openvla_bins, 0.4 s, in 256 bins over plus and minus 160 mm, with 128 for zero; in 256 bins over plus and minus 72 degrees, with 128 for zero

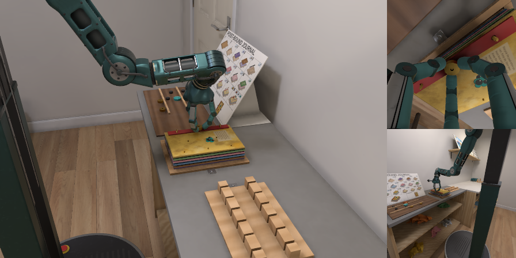R 17 -13 1150, 0 87 49, 59 39 -71, 22, tips 0 -19 152, 17 10 152, -17 10 153. Base. Camera 630, 0 -87 -49

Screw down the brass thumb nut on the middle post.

128 128 127 128 200 168 6 128 138 124 116 120 122 140 121 121 128 128 128
